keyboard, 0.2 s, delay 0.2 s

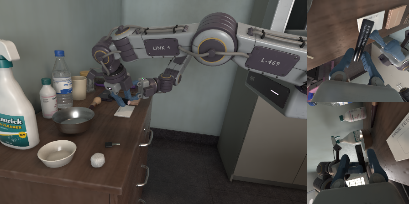R -83 231 637, -84 13 -52, 8 99 12, 43. L -76 231 571, 24 90 36, 49 -43 76, 18. Camera 322, 3 38 93, 100 -9 0

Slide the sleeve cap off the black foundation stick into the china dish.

R> a7 f3 s11 L> x17
